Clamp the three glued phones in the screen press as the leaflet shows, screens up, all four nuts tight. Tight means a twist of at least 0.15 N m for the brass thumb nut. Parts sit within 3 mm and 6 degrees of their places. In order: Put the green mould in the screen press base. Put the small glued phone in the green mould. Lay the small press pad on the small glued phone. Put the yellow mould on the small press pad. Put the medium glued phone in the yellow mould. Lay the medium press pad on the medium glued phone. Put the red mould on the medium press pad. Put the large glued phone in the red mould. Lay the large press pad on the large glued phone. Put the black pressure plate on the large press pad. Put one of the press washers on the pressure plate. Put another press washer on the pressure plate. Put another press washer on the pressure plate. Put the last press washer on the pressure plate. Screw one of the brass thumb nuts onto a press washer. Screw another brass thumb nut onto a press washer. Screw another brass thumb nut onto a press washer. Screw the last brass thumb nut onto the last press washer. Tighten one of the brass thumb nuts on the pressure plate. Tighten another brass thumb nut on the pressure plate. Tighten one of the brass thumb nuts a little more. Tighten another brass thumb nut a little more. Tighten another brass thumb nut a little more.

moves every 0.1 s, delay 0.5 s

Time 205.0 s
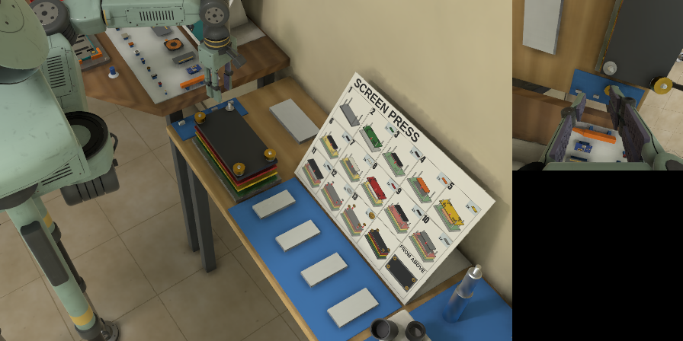C549 R476744529500600501434500425039e386685517

hold
hold
hold
hold
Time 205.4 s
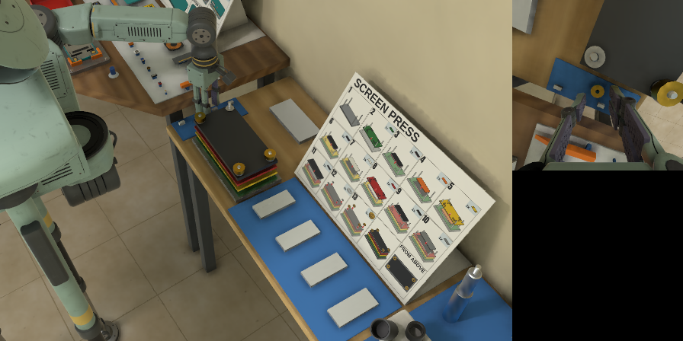C549 R470756526500600500442500419039e380690517

hold
R501505500
R501510500
R501515500
R500517500
R500514500
R500509500
R500504500
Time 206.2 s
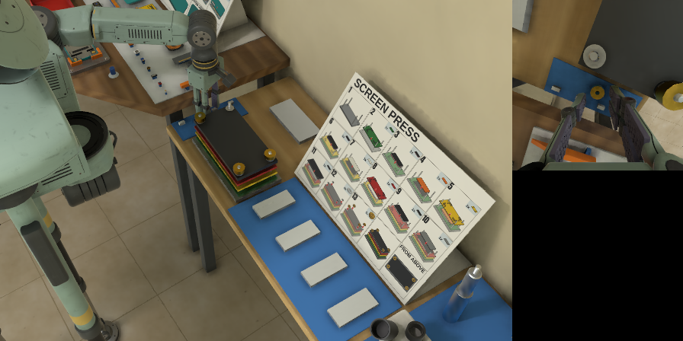C549 R470758526500600500442500419039e380690517

hold
R500500500
R500500500500500500476
hold
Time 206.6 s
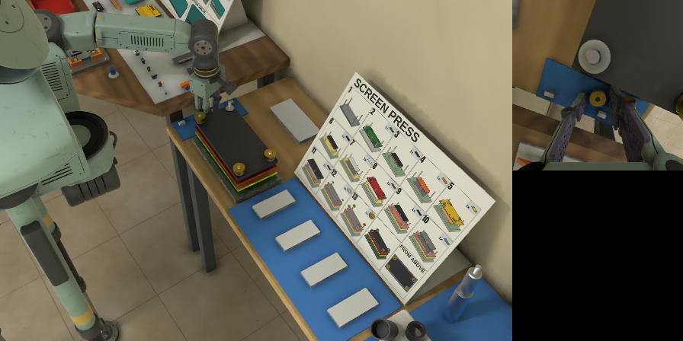C549 R470764526500600500442500419039e381693518

hold
hold
hold
hold
hold
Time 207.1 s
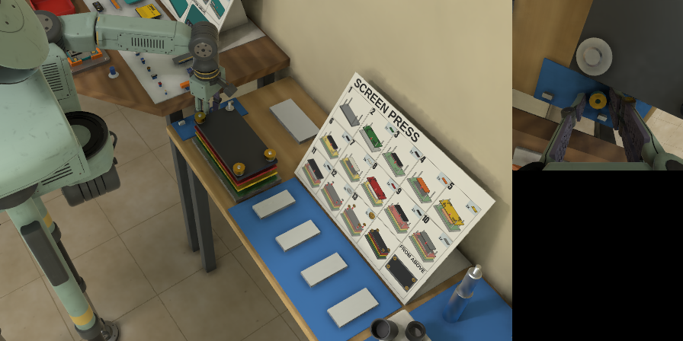C549 R470765526500600500442500419036e381693518

hold
hold
hold
R500490500500499500500
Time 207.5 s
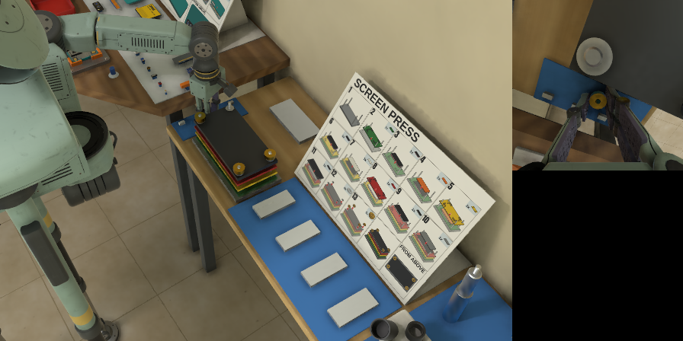C549 R470765526500600500442500419026e381693518

R500478500500498500500
R501462500500493500500
R502450499500487500500
R504443498500475500500e504479494
R505444496500464500500e506484496
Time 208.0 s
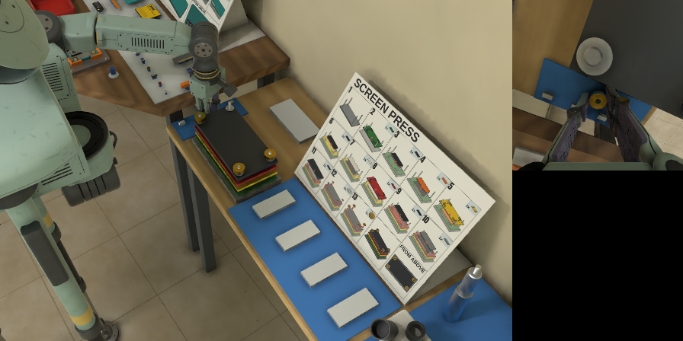C549 R470763526500600500442500419026e381693518

R506453495499454500500e509489499
R507461495499448500500e510485498
R508472495500446501500e511489500
R508479495500445501500e511497503
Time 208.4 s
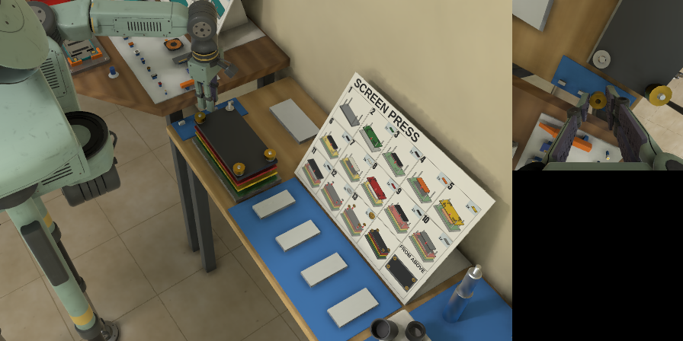C549 R471744526500600500460501408026e381684515

R508486495500445500500e509498502
R508489495500444500500e508497502
R508493495500445500500e508499503
R509496495500445500500e507497501
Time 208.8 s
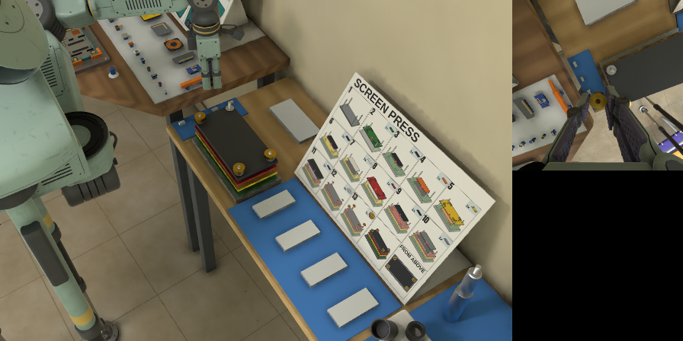C549 R473727524500600500530500405026e384678514

R508499495500444500500e507502503
R508501495500445500500e507497501
R508504495500445500500e506500502
R508506495500446500500e505497500
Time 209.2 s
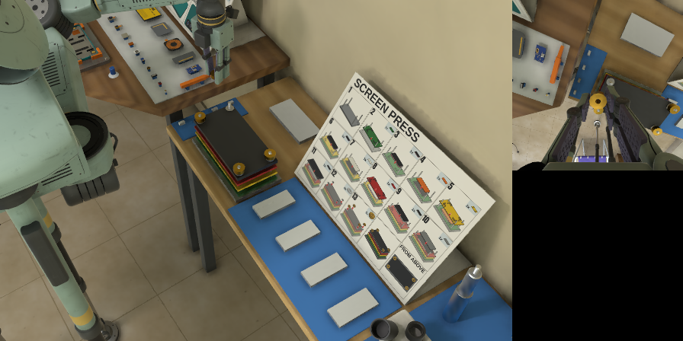C549 R477722521500600500589500455026e388678515

R508510495500447499500e505504503
R507512496500450500500e505501502
R505515497500464500500e503501501
R503514498500480500500
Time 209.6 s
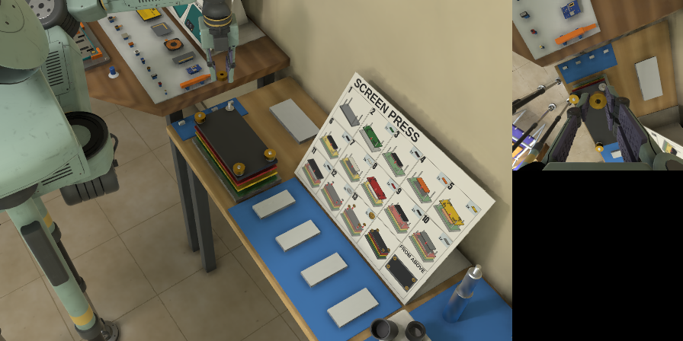C549 R480722519500600500594500534026e391677516

R501509499500492499500
R500504500
R499501501500499500500
hold
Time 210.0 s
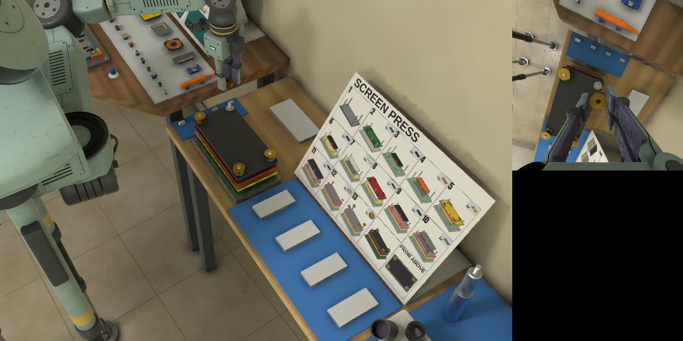C549 R483727517500600500552500585026e394677516

hold
hold
hold
R500508500
